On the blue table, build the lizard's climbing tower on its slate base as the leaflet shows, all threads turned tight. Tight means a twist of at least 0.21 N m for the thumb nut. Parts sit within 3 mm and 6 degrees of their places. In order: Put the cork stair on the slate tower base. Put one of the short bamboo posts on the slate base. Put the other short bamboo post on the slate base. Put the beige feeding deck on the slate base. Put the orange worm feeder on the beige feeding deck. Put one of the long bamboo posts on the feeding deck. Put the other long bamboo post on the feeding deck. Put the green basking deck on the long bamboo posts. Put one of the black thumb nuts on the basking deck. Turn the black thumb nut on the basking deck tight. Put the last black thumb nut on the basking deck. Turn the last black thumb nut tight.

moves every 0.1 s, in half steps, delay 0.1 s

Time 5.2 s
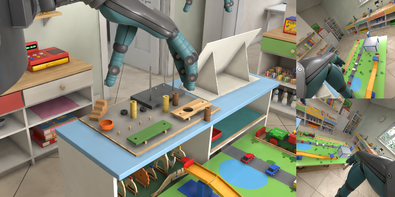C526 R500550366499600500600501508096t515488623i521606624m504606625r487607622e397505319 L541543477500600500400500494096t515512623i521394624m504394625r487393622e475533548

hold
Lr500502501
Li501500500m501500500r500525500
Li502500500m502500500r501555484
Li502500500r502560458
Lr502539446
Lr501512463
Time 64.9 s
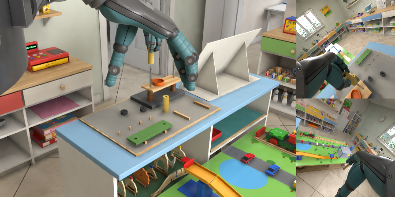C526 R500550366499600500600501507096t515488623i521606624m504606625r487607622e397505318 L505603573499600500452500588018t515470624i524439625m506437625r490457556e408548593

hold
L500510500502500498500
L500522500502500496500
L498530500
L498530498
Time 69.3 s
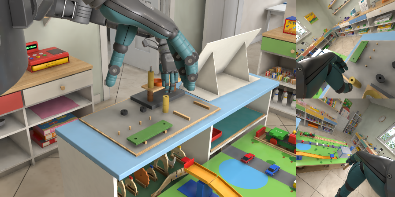C526 R500550366499600500600501507096t515488623i521606624m504606625r487607622e397506318 L521639557500600500476500597042t515482624i523425625m506424625r490460566e433568584

L500520500500502500500t500496500i500502500m500502500
L500538500t500498500
L500546498t500495500i500502500m500503500
L500544500t500501500i500499500m501500500
L500538500t500501500i501500500m501500500
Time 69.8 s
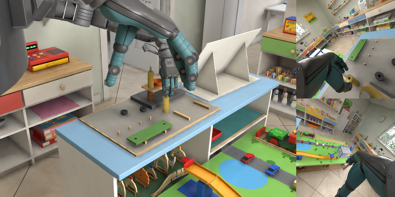C526 R500550366499600500600501507096t515488623i521606624m504606625r487607622e397506318 L521645556500600499477500597038t515479624i523426625m506427625r490460566e434570583

L500528500m500499500
L500516500i500501500m499500500
hold
hold
hold
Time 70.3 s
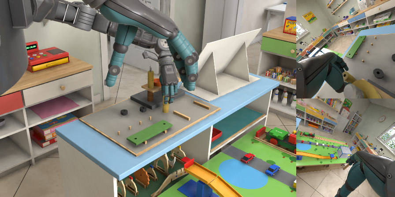C526 R500550366499600500600501507096t515488623i521606624m504606625r487607622e397506318 L521652556500600500477500597038t515480624i524427625m506426625r490460566e436573581

Lt500496500i500504500m500505500
hold
Li500504500m500505500
Lt500497500i500504500m500505500
Lt500497500i500504500m500505500
Lt500497500i500504500m500505500
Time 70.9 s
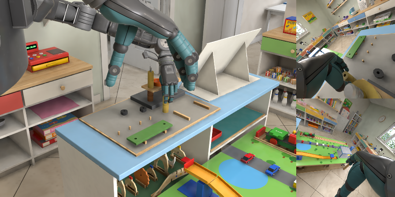C526 R500550366499600500600501507096t515488623i521606624m504606625r487607622e397506318 L521651556500600500477500597029t515476624i524432625m506432625r490460566e436573581

Lt500497500i500505500m500505500
Lt500496500i500505500m500505500
Li500505500m500505500
Lt500499500i500501500m500501500
Lt500494498i499502499m500502498r500500499
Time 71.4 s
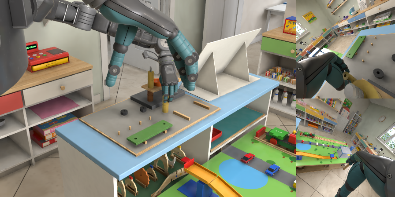C526 R500550366499600500600501507096t515488623i521606624m504606625r487607622e397506318 L521651556500600500477500597020t515473625i524438626m506439626r490460566e436573581

Lt501488497i499504498m500504497r500500497
Lt501485496i499506498m500506497
Lt501487497r500500497
L500478500t501487497i499507498m500507498r500500497
L500442500
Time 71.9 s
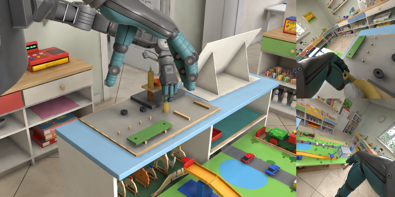C526 R500550366499600500600501507096t515488623i521606624m504606625r487607622e397506318 L521651556500600500477500597018t516471624i524437625m506439625r490459562e436573581

L508414508500496500500i499508498r500500497
L520406518500490500500
L538414530500480500500m500507497r500499497e508470506
L554424546500470500500e520474500
L562432558500464500500
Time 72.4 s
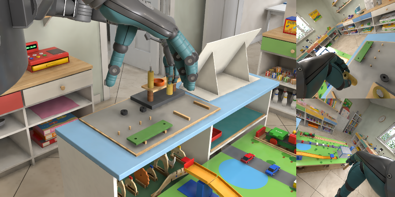C526 R500550366499600500600501507096t515488623i521606624m504606625r487607622e397506318 L527630561500600500467500594018t515471624i524438625m506439625r490459558e434566584

L556438564500460500500t501487496r500499499
L542440570500460500500
L526440574500460500500
L508438578500460500500r500499499
L491440582500460500500
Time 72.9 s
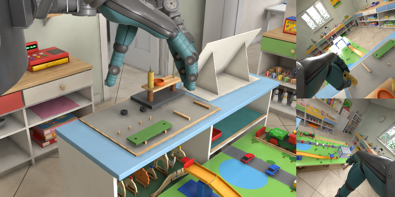C526 R500550366499600500600501507096t515488623i521606624m504606625r487607622e397506318 L538613579500600499436500577017t516471624i524438625m506439625r490458557e438561584

L477440586502460500500
L471438588502460500500
L476460568500470500500
L488496534500486500500
L498516506500496500500
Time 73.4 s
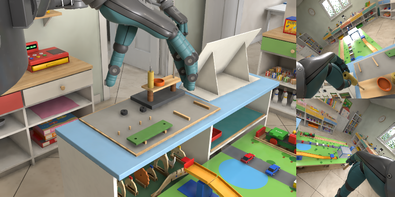C526 R500550367499600500600501507096t515488623i521606624m504606625r487607622e397506318 L533600599500600499415500553017t516471624i524438625m506439625r490457556e429555589

L500514498
hold
hold
hold
L502510500e502496500
L502522500
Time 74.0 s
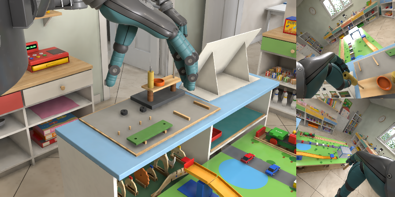C526 R500550366499600500600501507096t515488623i521606624m504606625r487607622e397506318 L532603599500600499415500552017t516471624i524438625m506439625r490457556e428556589

L502528502
L500530500
L500530500
L500530500
L500520500
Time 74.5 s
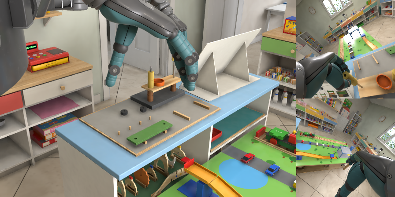C526 R500550366499600500600501507096t515488623i521606624m504606625r487607622e397506318 L533610599499600499415500552017t516471624i524438625m506439625r490457556e429557588

hold
hold
hold
L500532500
L500566500
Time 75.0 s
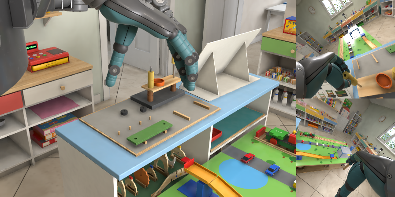C526 R500550366499600500600501507096t515488623i521606624m504606625r487607622e397506318 L533612599500600499415500552017t516471624i524438625m506439625r490457556e429557588

L498580498
L500570498
L500550502
L500532500
L500516500
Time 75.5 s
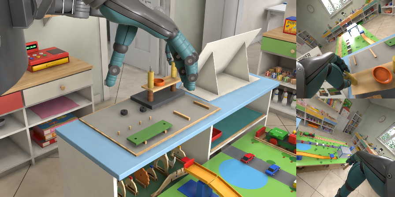C526 R500550366499600500600501507096t515488623i521606624m504606625r487607622e397506318 L533629599500600499415500552017t516471624i524438625m506439625r490457556e431563586

Lt502487496
hold
hold
Lt501490498i498505498m500505498
Lt500497499i499502499m500502499
Lt500501500i500499500m500499500
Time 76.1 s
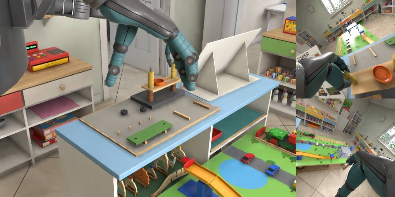C526 R500550366499600500600501507096t515488623i521606624m504606625r487607622e397506318 L533631599500600499415500552018t516471624i524438625m506440625r490457556e432564586

Lt500503500i501497500m500497500
Lt500504500i501495500m500495500
Lt499517500i501483500m500483500r500502504
Lt499522500i499476500m500478500r500501505
Lt499517500m500479500r500501506
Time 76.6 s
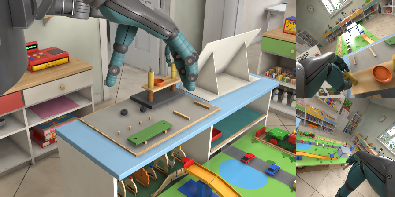C526 R500550366499600500600501507096t515488623i521606624m504606625r487607622e397506318 L533631599500600499415500552031t516478624i525431625m506433625r490457556e432564586

Lt500508500i499490500r500501506
hold
Lr500501503
hold
L500494500r500500501
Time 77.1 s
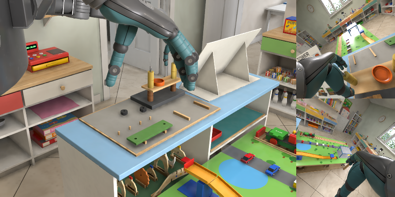C526 R500550366499600500600501507096t515488623i521606624m504606625r487607622e397506318 L533631599500600499415500552068t515495624i524411626m506412625r490460565e432564586

L500462498
L500434490500502500500
L502448458500504500500e484470512
L502484420500506500500e484480510
L499514396500508500500e486494506
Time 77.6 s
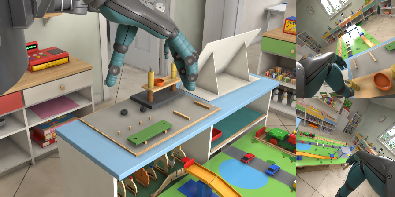C526 R500550367499600500600501507096t515488623i521606624m504606625r487607622e397506318 L533621593500600500416500554068t515495624i524411626m506412625r490459566e429560588

L497528394500508500500e490506502
L497530394500508500500
L495530394500508500500
L489532394498508500500
L483532394498508500500
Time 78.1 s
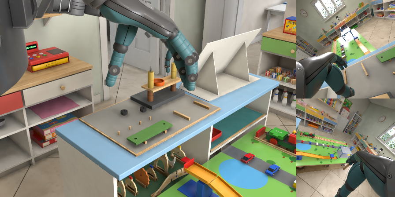C526 R500550366499600500600501507096t515488623i521606624m504606625r487607622e397506318 L532628565499600500420499560068t515495624i524411626m506412625r490459566e427561588

L475532396500510500500
L467532400500510498500
L459532404500508500500
L451532406498508500500
L447530408498508500500e496504500
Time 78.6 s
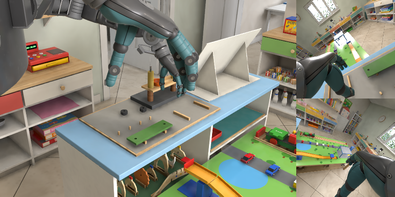C526 R500550366499600500600501507096t515488623i521606624m504606625r487607622e397506318 L524636539500600500425499566068t515495624i524411626m506412625r490459566e427563588

L441532410500508500500e496504500
L439530412500508500500e498508498
L439532414500510500500
L446536424498508500500
L456542438498506500500
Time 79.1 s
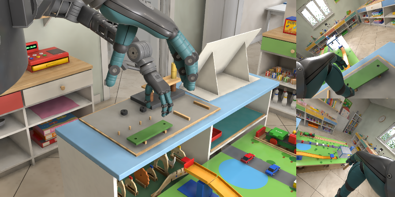C526 R500550366499600500600501507096t515488623i521606624m504606625r487607622e397505318 L509645516500600500430500571068t515495624i524411626m506412625r490459566e426566587

L474530466
L492510488
hold
hold
L502520500t500499500i500499500
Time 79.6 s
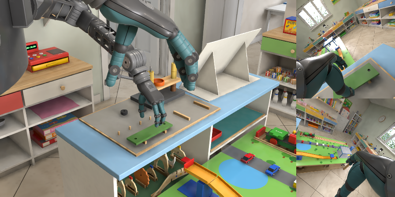C526 R500550366499600500600501507096t515488623i521606624m504606625r487607622e397505318 L504649510500600500431500572068t515495624i524411626m506412625r490459566e427569586

L502540500t500494500i499502500m500503500
L500548500502500500500t500498500i500502500m500502500
L500544500t500493500i500503500m500504500
L500538500t500501500i500501500m500500499
L500530502m500499500
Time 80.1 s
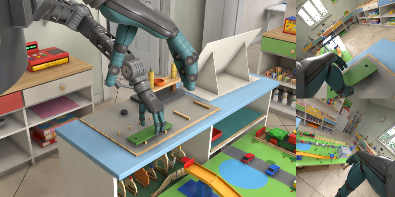C526 R500550366499600500600501507096t515488623i521606624m504606625r487607622e397505318 L504659510500600500431500572061t515490624i524414626m506415625r490459566e428573584

L500516500m500499500
Lt500502500
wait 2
Lt500495500i500504500m500505500
hold
Lt500495500i500504500m500505500
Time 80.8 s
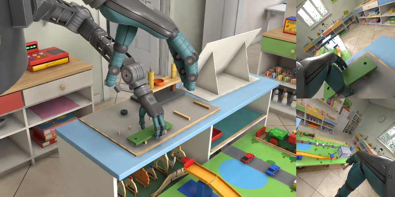C526 R500550366499600500600501507096t515488623i521606624m504606625r487607622e397505318 L504662510500600500431500572063t515492624i524414626m506415625r490459566e429575583

Lt500496500i500505500m500505500
Lt500496500m500505500
Lt500496500i500505500m500505500
Lt500501500i500505500m500500499
Li500501500m500501500
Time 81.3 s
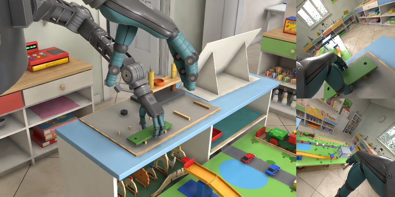C526 R500550366499600500600501507096t515488623i521606624m504606625r487607622e397505318 L504662510500600500431500572050t515486625i524421626m506422626r490459566e429575583

Lt501486498i500505499m500506498r500500499
Lt502471494i499511498m500513497r500500497
L500494500t503462490i498517497m499517495
L502462500t502465490i498517496m499517495r500500497
L504428502t503464490i498519496m499519495r500500497
L512412518
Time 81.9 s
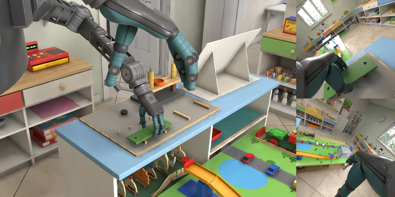C526 R500550366499600500600501507096t515488623i521606624m504606625r487607622e397505318 L504659510500600500431500572046t515484624i523423625m506423625r490459563e428574584

L522416536i499519496r500500497
L536430558
L546444574r500499497
L553454586
L553456592
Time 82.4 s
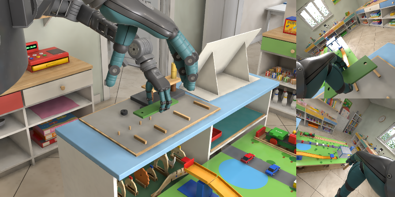C526 R500550366499600500600501507096t515488623i521606624m504606625r487607622e397505318 L511640521500600500431500573046t515484624i524423625m506423625r490459559e425564588

L547458594r500499498
L541456596
L529458600
L517458602
L505458604e486478508
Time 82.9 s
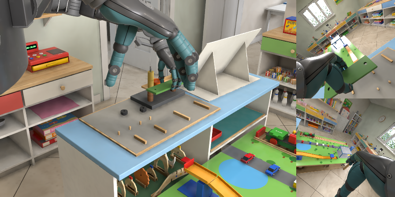C526 R500550366499600500600501507096t515488623i521606624m504606625r487607622e397505318 L522629543500600500431500573046t515484624i524423625m506423625r490458556e424560589

L497456604e484476508
L489458604e480476508
L485460602
L481460602
L483462596
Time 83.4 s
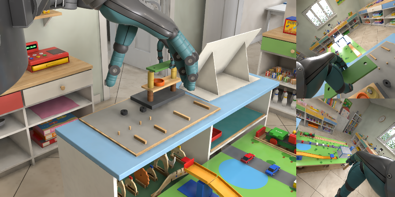C526 R500550366499600500600501507096t515488623i521606624m504606625r487607622e397505318 L521617573500600500431500573046t515484624i524423625m506423625r490458556e419555591

L488488560
L496514522
L500518500
hold
hold
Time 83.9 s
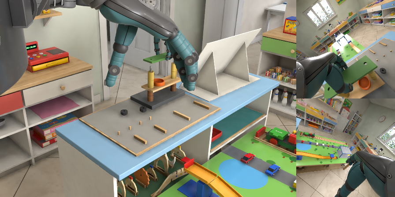C526 R500550366499600500600501507096t515488623i521606624m504606625r487607622e397505318 L519615586500600500431500573046t515484624i524423625m506423625r490458556e418554592

hold
L500510500500500498500
L498520500500502498500
L498526500500502498500
L500526500
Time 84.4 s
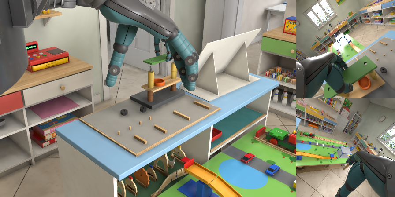C526 R500550366499600500600501507096t515488623i521606624m504606625r487607622e397505318 L519617586501600500432501573046t515484624i524423625m506423625r490458556e417554592

L500526500
L498528500
L500530498
L500526500
L500516500
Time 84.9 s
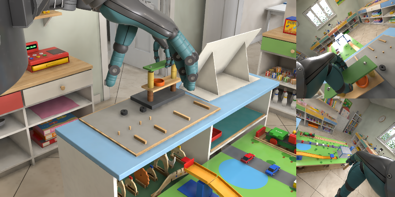C526 R500550366499600500600501507096t515488623i521606624m504606625r487607622e397505318 L519624586502600500432501573046t515484624i524423625m506423625r490458556e418556591

Lt502464489m500519494r499499500
hold
hold
Lt501481497i499509499m499510498
Lt500501500i499500500m499500500r501501500
Lt500502500i500498500m500498500
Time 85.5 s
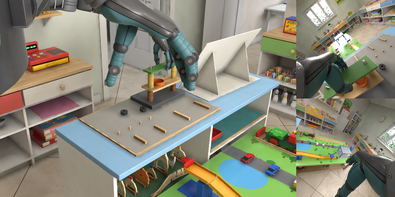C526 R500550366499600500600501507096t515488623i521606624m504606625r487607622e397505318 L519626586502600500432501573046t515484624i524423625m507423625r489457556e419557591

Lt500504500i500496500m500496500
Lt500510500i500490500m500490500r500501502
Lt500509500i500490500m500490500r500501505
Lt500504500i500495500m500495500r500501507
hold
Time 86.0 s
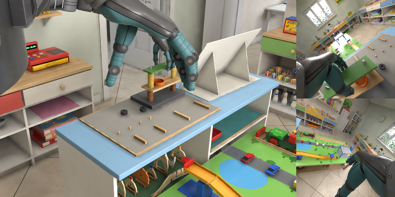C526 R500550366499600500600501507096t515488623i521606624m504606625r487607622e397505318 L519626586502600500432501573065t515494625i524414626m506414626r490458558e419557591

L500486500t500498500i500502500r500501505
L500458500i500501500
L500436500r500501503
L500430500
L500426496
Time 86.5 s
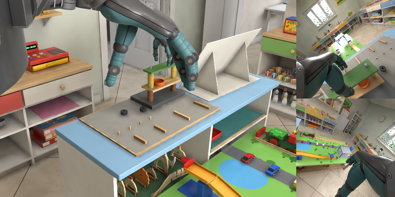C526 R500550366499600500600501507096t515488623i521606624m504606625r487607622e397505318 L519619586502600500432501573065t515493625i524414626m506413626r490460565e417555592

L498420490500498500500
L500442468500488500500
L500492434500474500500
L497534408500466502500
L497554402498464502500
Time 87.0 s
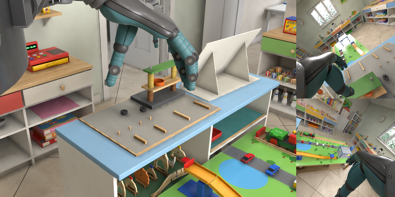C526 R500550367499600500600501507096t515488623i521606624m504606625r487607622e397505318 L519605579502600501425501567065t515493625i524414626m506413626r490460566e413550593

L495558408498464500500
L487558414500462500500
L476558422500462500500
L466558434498462498500
L452558452498462498500
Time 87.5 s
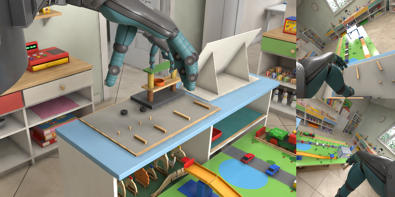C526 R500550366499600500600501507096t515488623i521606624m504606625r487607622e397505318 L516620556500600501408499538065t515493625i524414626m506413626r490460566e410551593

L438560466498462500500
L426558480498462500500
L416558495498460500500
L408558507500462500500
L406556511500464500500
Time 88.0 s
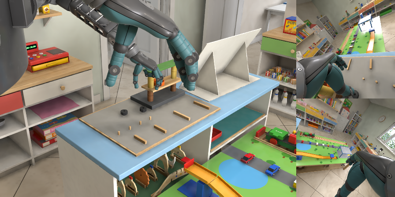C526 R500550366499600500600501507096t515488623i521606624m504606625r487607622e397505318 L501634548500600500400500508065t515493625i524414626m506413626r490460566e404548593

L414556511500466500500
L426560508498470500500
L450550506498480500500
L476526504
hold
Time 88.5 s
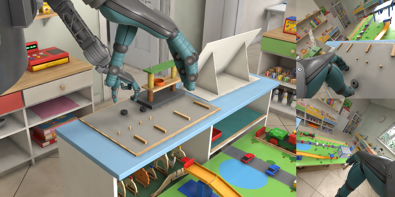C526 R500550366499600500600501507096t515488623i521606624m504606625r487607622e397505318 L479649550500600499402500478065t515493625i524414626m506413626r490460566e400546593

hold
hold
L502520498502498502500t500489500i500511500m500511500
L502538498t500496500i500501500m500502500
L500548498t500497500i500503500m500504500
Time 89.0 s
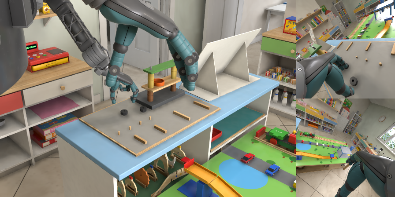C526 R500550366499600500600501507096t515488623i521606624m504606625r487607622e397505318 L478652550500600500403500476061t515491625i524416626m506415626r490460566e401547593

L500544500t500497500i500505500m500505500
L500538500i500505500m500505500
L500528500i500505500m500505500
L500516500t500500499i500501500m500501500
Lt500495499i500504499m500504499r500500499
